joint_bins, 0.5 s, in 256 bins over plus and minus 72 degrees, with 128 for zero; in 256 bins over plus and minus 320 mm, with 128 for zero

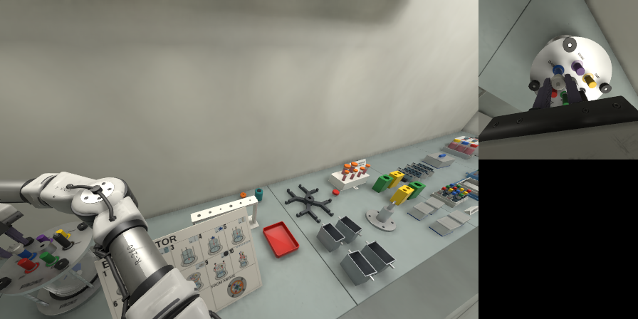R joints -20 100 -91 55 -81 96 13, 690 486 244, 0 -1 -100, 88 -48 1, 26. Torso joints 689. Base. Camera 254 -30 699, 78 -28 -56, -34 -94 0

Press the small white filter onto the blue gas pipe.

128 128 128 127 128 128 128 0 128 128 128 128
